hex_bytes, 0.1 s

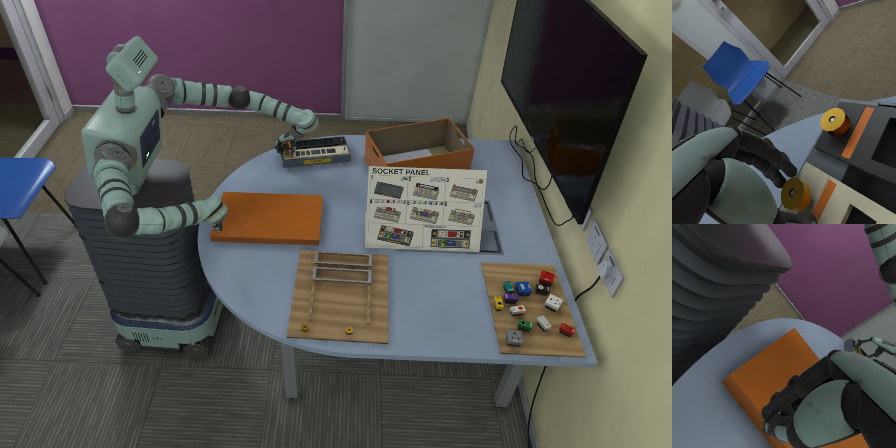R -387 1288 1346, 0 100 0, -9 0 100, 0, tips 13 35 104, 20 41 105, 5 41 105. L -190 1359 1905, 0 100 1, 99 0 -17, 33, tips 13 -17 104, 20 -62 105, 5 -62 105. Base. Camera 1419, 1 68 73, 100 -2 0

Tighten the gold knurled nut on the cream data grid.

800800800800800800FFF8008008008008008008008008007FE80E7FE80580267B97C800800800800800800800800800800800800
